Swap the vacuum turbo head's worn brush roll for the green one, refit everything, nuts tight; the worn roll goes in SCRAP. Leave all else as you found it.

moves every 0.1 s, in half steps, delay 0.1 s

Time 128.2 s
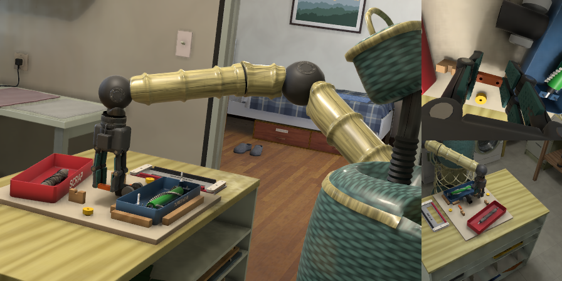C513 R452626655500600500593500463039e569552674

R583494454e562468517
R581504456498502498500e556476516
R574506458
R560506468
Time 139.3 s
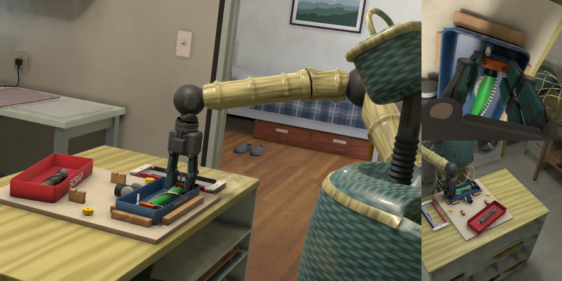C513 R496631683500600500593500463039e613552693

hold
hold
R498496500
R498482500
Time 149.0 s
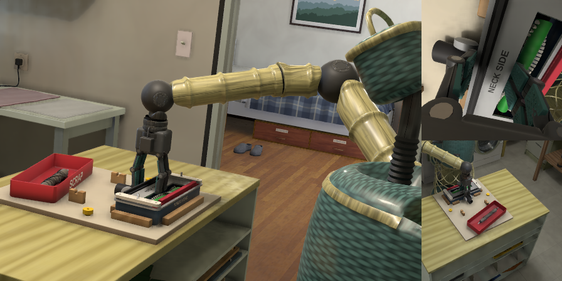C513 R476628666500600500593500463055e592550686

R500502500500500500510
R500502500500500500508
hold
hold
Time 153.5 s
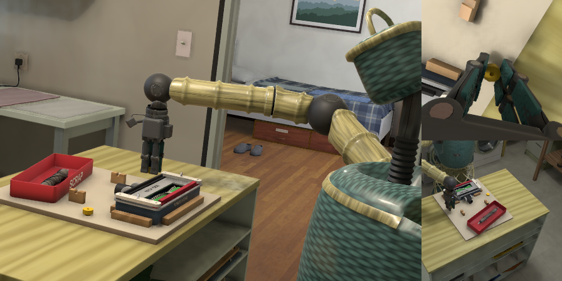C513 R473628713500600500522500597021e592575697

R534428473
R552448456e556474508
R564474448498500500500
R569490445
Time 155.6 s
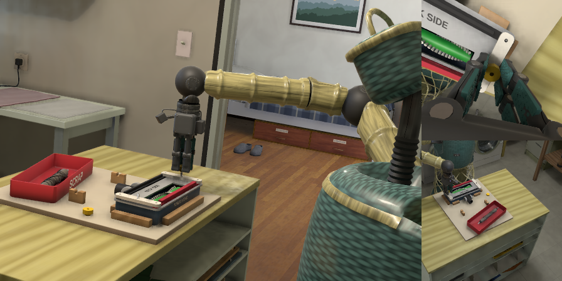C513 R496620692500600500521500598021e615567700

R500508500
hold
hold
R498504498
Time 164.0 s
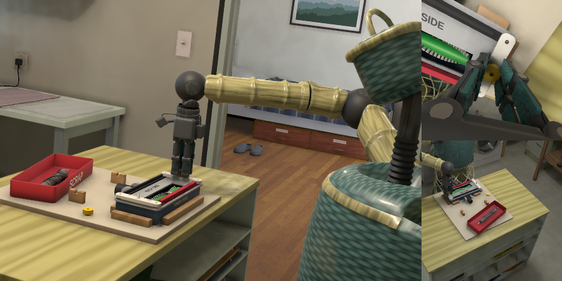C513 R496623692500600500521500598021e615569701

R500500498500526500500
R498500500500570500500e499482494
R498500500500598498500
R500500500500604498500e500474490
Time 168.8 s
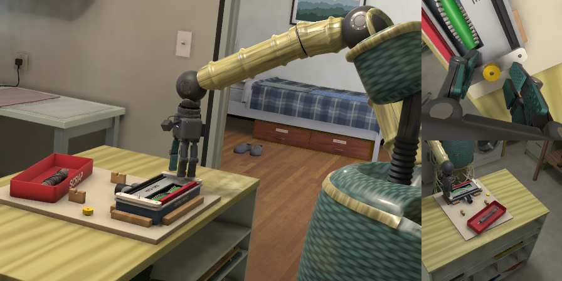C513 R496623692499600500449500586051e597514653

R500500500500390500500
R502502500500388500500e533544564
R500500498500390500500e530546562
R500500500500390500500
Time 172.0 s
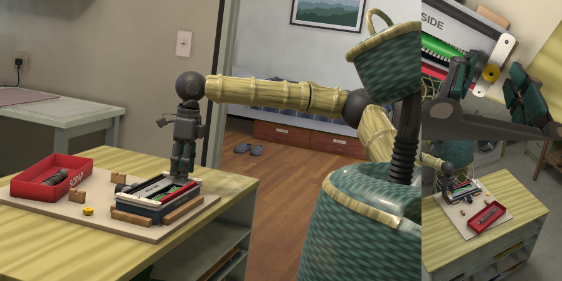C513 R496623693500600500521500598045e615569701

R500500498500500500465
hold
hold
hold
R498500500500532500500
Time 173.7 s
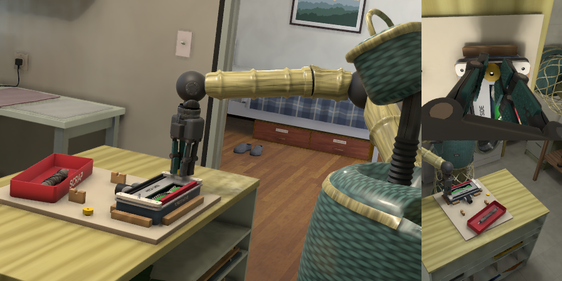C513 R496623693499600500570501428021e615553694

R500498500500606498500e492464478
R500498500498606498500
R500498500498608498500e491464476
R500498500500608500500
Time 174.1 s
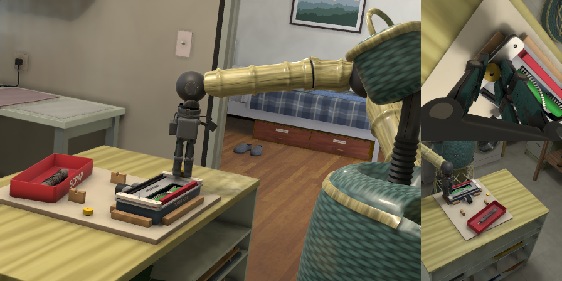C513 R496623692499600500497500400021e614545689

R500498500500612500500e488460469
R500498500500612500500
R500498500500610500500e486456462
R500498500500612500500
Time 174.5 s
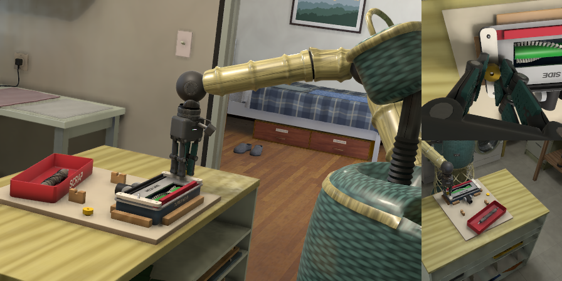C513 R496623692499600500424500435021e612536682

R500498500500610500500e480456457
R500498500500610500500
R500498500500610500500e476458450
R500496500500610500500
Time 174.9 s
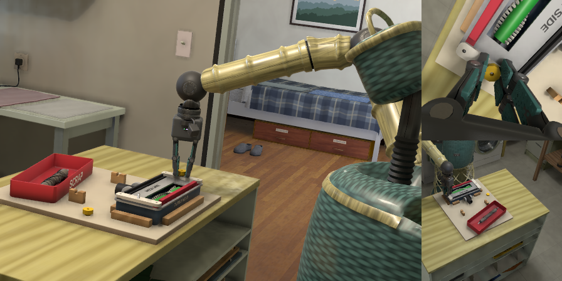C513 R496624692499600500401499513021e607526672

R500496500500610500500e469458442
R500496500500610500500
R500496500500610500500e462462437
R500496500500612498500
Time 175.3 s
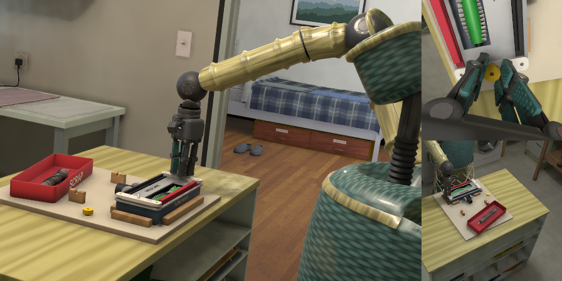C513 R496624692499600500443500582021e601517660

R500496500500612500500e454466429
R498496500500602500500
R500496500500564500500e472484457
R500496500500522500500
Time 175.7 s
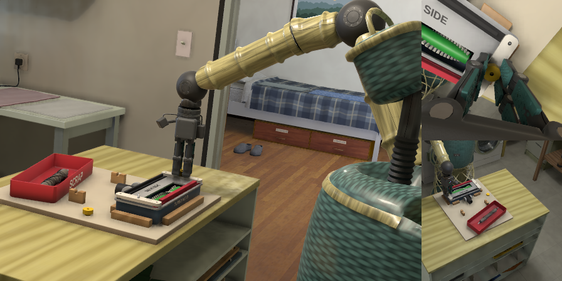C513 R496624692500600500517500599021e591510645

R500498500
hold
R500498500500498500530
hold
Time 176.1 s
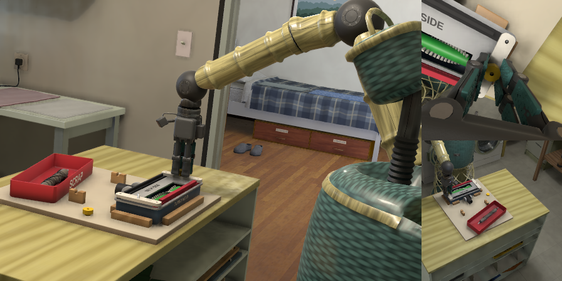C513 R496624692500600500521500598021e590510643

R500498500500500500500
hold
R500500498500492500500
R500500498500454500500e521512535
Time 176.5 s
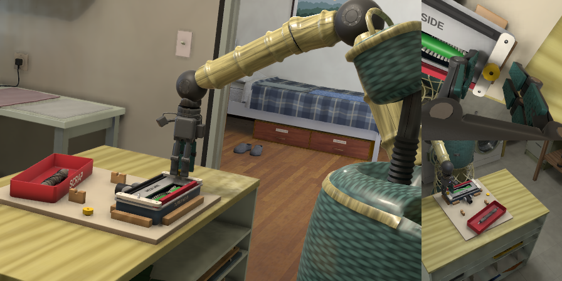C513 R496623692500600500520500598051e590510643

R500502500500412500500
R502502502500394500500e544532571
R500500500500390498500
R500500498500390500500e540540570
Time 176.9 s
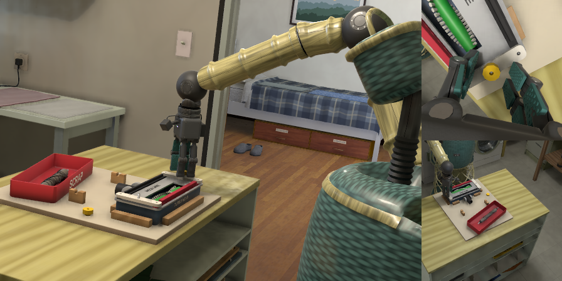C513 R496623692500600500457500590051e597514653

R500500500500390500500
R502502502500390500500e533546564
R498500498500390500500
R498500498500390500500e525548554
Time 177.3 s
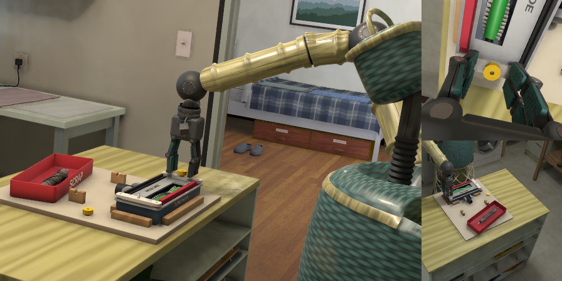C513 R496623692499600500404499528051e605523667

R500500498500390500500
R500500500500388500500e520548549
R500500500500390500500
R500502500500390500500e514546542
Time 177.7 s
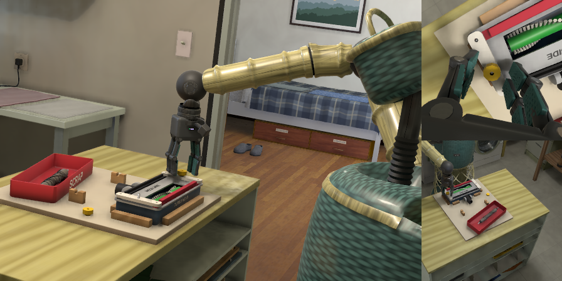C513 R496623692499600500415500447051e610533678

R500502498500392500500
R500500498500392500500e509544533
R498500498500390500500
R498500500500392500500e506542530
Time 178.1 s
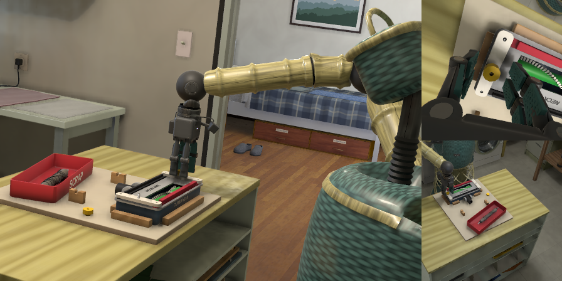C513 R496623692499600500472500404051e613542686

R500500500500392500500
R500500500500394500500e505538524
R498500498500396500500
R498500498500394500500e502536521
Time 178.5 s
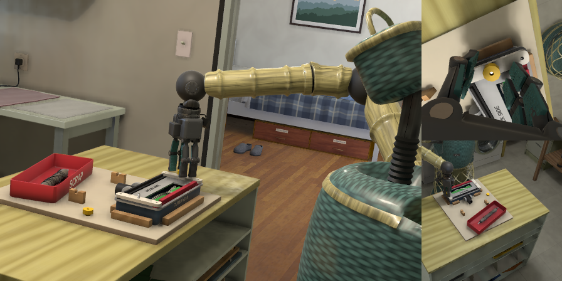C513 R496623693500600500558500419051e615551692

R500500500500394500500
R502500500500394500500e503534517
R500500498500394502500
R498500498498396500500e499534516
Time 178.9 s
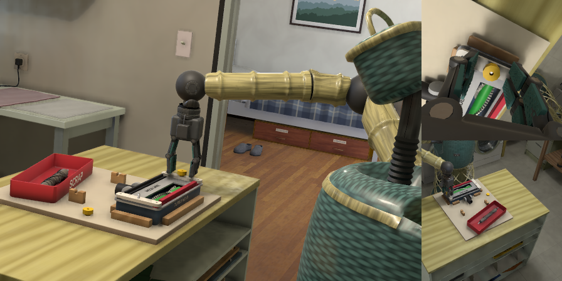C513 R496623693500600500599500486051e615558696

R498498500500396500500
R500502500500394500500e499532514
R500500498500394502500
R500500498500394502500
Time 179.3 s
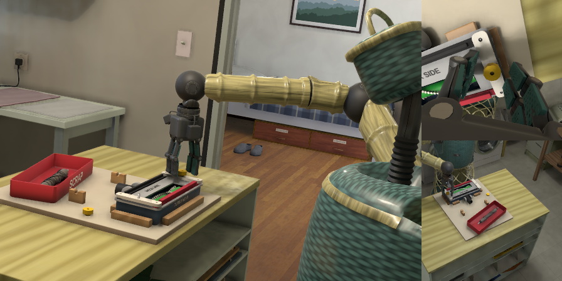C513 R496623693500600500580500561051e615565699

R498500500500394500500e498526510
R498500500500412500500
R500500500500452500500
R500498498500486500500
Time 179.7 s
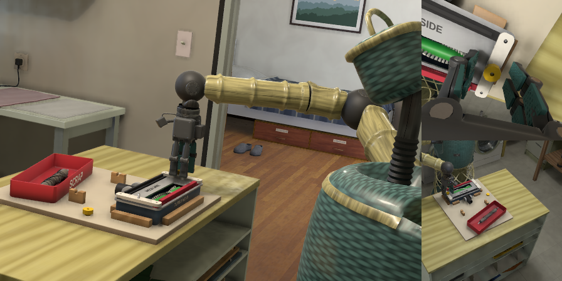C513 R496623693500600500523500597051e615570701

hold
hold
R500500500500500500460
R500500500500500500460
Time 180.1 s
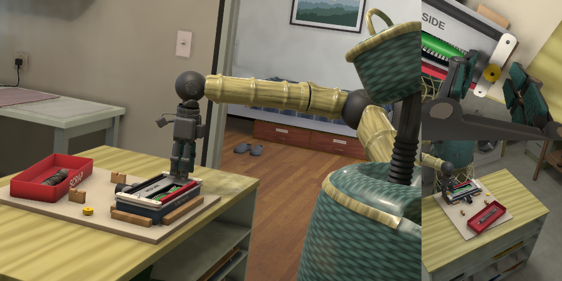C513 R496623693500600500521500598051e615570701

R500500500500500500460
R500500500500500500462
hold
hold
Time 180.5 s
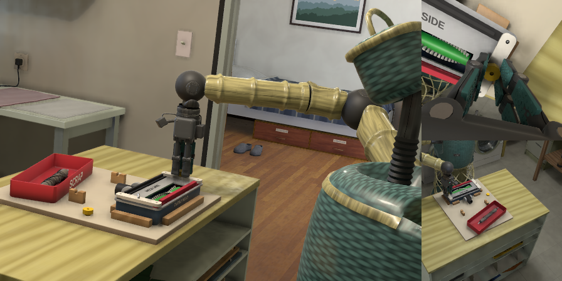C513 R496623693500600500520500598021e615570701

R500500500500518500500
R500500500500558500500e501490496
R500500498500592500500
R500500498500604498500e502474490
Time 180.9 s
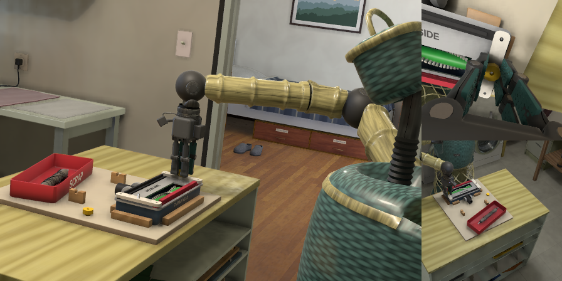C513 R496623693500600500547500588021e615569701

R500500500500606498500e500478492
R500500500500606498500
R500500500500598498500e499474487
R500500500500562498500
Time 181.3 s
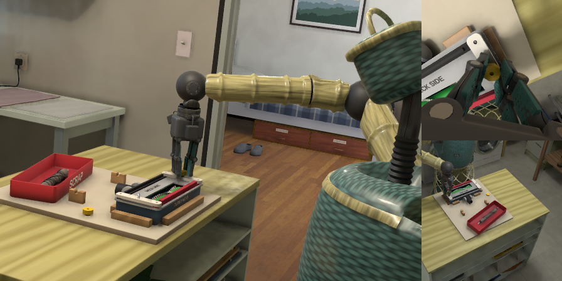C513 R496623693499600500596501529021e616563699

hold
hold
hold
R500500498500544498500
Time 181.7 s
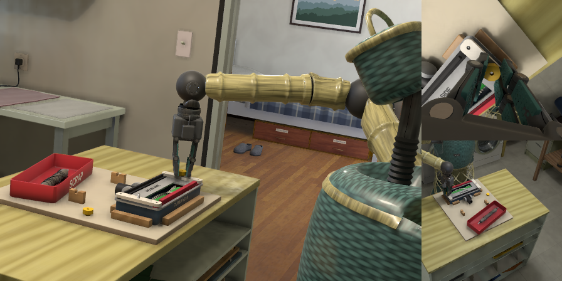C513 R496623693499600500599501511021e616561698

R500500498500590498500e497474487
R500500500500606498500
R500500500500606498500e495470485
R498500500500606498500
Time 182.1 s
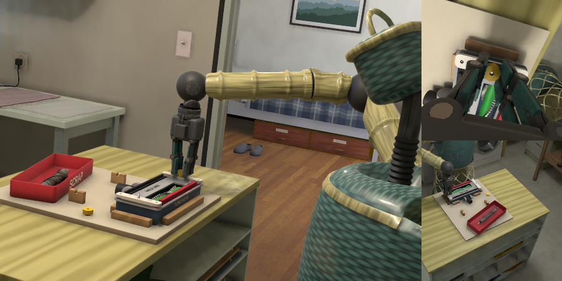C513 R496623692499600500591501459021e616556695

R498500500498606498500e494466480
R498500500500608500500
R500500500500608500500e497464477
R500498500500582500500
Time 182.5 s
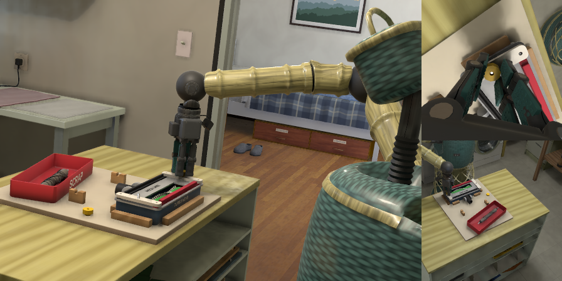C513 R496623692499600500527500404022e615549691

R498498502500540500500
R498498502
hold
R500498500500504500524
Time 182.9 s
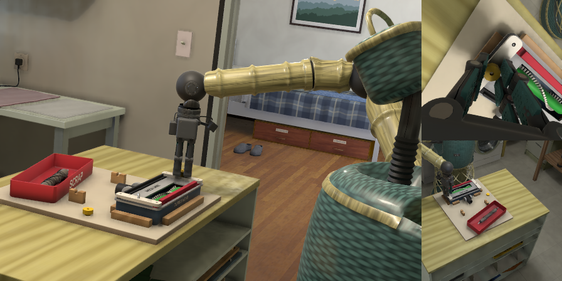C513 R496623692499600500502500400022e614546689

hold
hold
R498500500
hold
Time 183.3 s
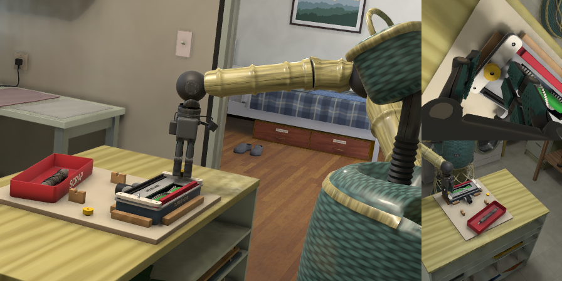C513 R496623692500600500501500400046e614545689

R500490500
R500474498e502496498
R495458493500492500500e499494496
R487452485500478500500e491492492
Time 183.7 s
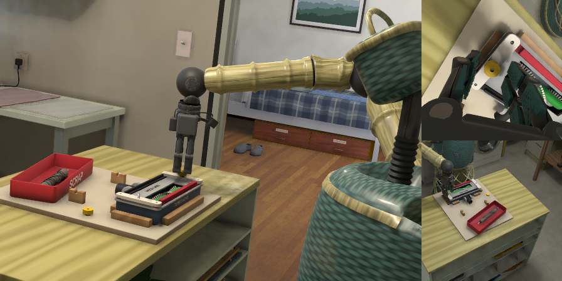C513 R496619692499600500501500400046e614545688

R467460464500464500500e471494490
R445480441500452500500e447500489
R432496426500446500500e432504486
R430502424500444500500e428508485
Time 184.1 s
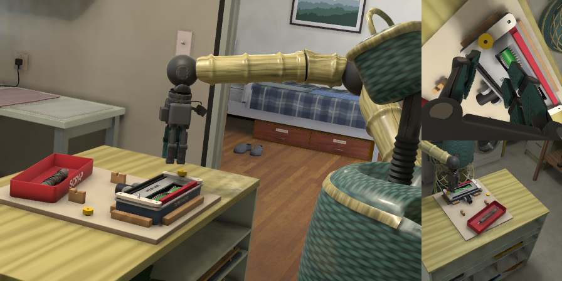C513 R487613683500600499530500405046e608544686

R431500422500444500500e426512482
R430500424500446500500e426514480
R430500424500446502500e427514478
R431500422500446502500e427516476
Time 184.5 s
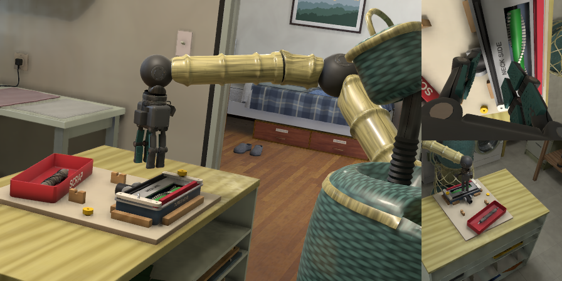C513 R474613669501600500563499422046e592546682

R431500422500446502500e426518474
R430502424500446502500e425518470
R430506424500444502500e423522467
R432512424500444500500e424526465
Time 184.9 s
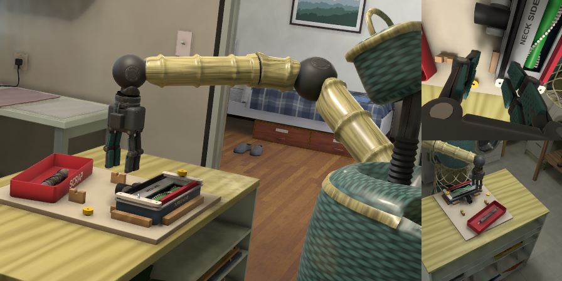C513 R457613650500600500591500459046e575550676

R435526429500446500500e427532468
R440544434500446502500e432538471
R457552452500450502500e450540483
R480552477500460502500e473536500
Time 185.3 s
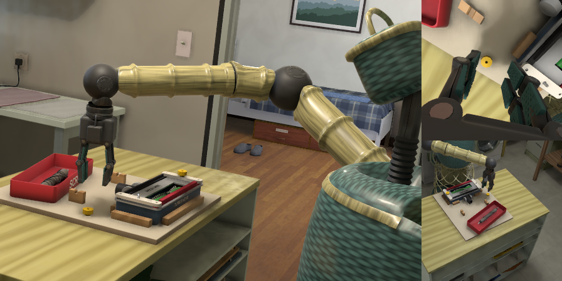C513 R444618637501600500600499494046e559557669

R495536495500474502500
R500516500
hold
hold
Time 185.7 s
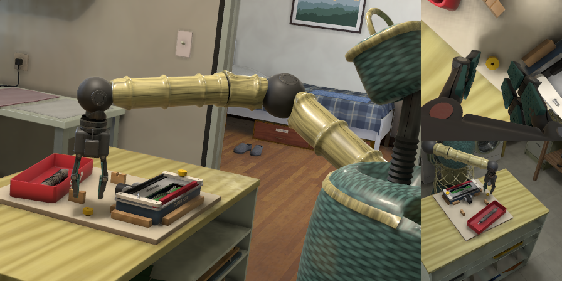C513 R441626634500600500599500515046e555562669

hold
hold
hold
R502498500
hold
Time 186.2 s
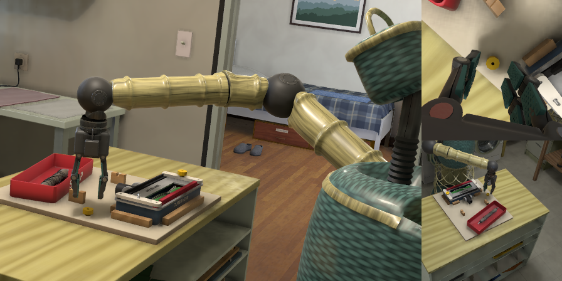C513 R441626634500600500599500515046e555562670

hold
hold
R500518500
R500536500500498500500
R502544500
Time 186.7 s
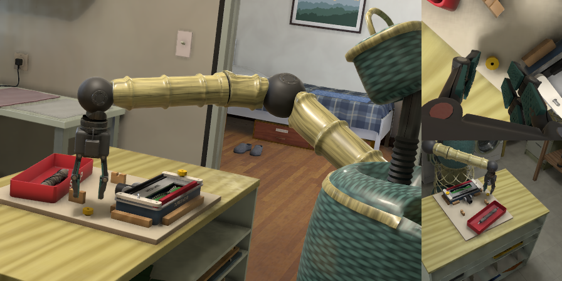C513 R441627634500600500599500515046e555562670

R502540498500498500500e496522509
R500530498
R500524498500498500500
hold
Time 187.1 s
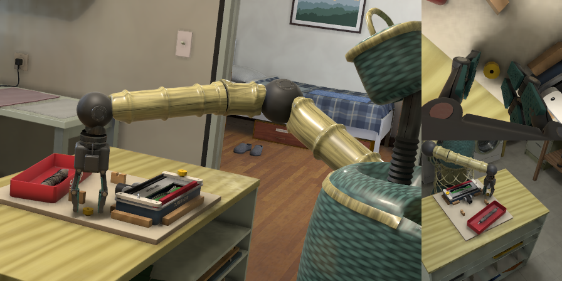C513 R442636634500600500599500516046e554566671

hold
R500498500
hold
R500500500500500500460
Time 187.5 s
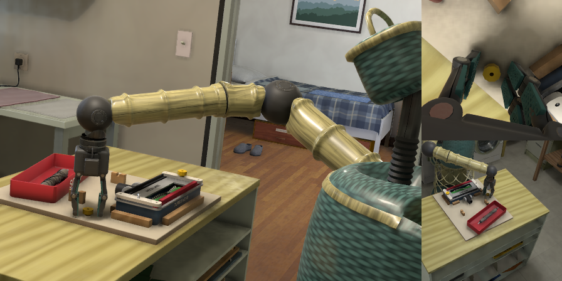C513 R442637634500600500599500517046e554567672

R500500500500500500460
R500500500500500500460
R500500500500500500468
hold
